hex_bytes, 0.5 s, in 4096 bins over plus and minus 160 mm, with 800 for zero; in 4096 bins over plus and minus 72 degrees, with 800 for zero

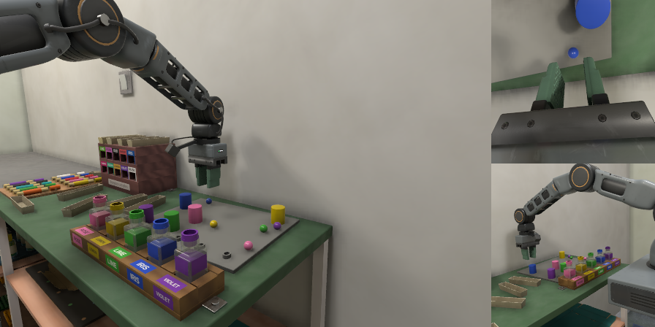R -102 178 730, 0 100 0, -78 0 62, 28. Base. Camera 250, 0 18 98, 100 1 0

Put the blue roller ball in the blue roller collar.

8067F49EC800800800B3F800800800
